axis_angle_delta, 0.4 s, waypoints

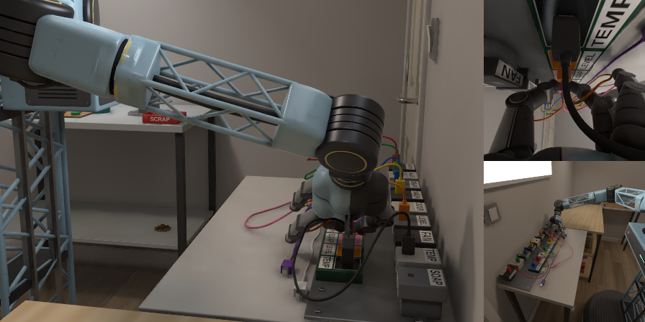R 675 -256 56, 1 73 -68, -100 4 2, 11, tips 0 -21 176, 30 95 176, 0 14 178, -30 95 176. Base. Camera 673 -1274 394, -17 96 -22, 98 18 0

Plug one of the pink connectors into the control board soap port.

position: 0.0 0.1 -0.4; rotation: -0.74 0.60 0.30 0.2; gripper: 1.2; thumb: 0.0 -0.2 -0.1; index: 0.0 2.2 -1.4; middle: 0.0 0.5 -0.1; ring: 0.0 2.1 -1.3
